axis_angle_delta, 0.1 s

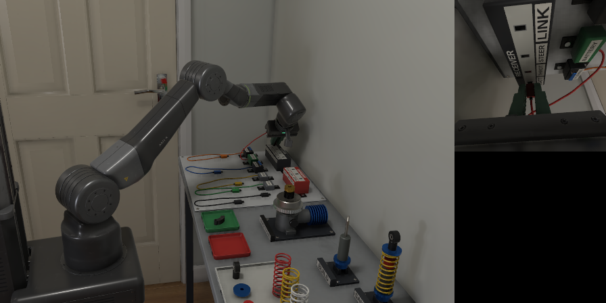R 747 403 897, 8 64 -76, -99 12 0, 13. Base. Camera 67 -1015 1503, 30 87 -39, 95 -32 2

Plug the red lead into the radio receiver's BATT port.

position: 0.0 -0.1 -1.5; rotation: -0.83 0.55 -0.03 0.5; gripper: 0.0
base: 0.0 0.0 0.0
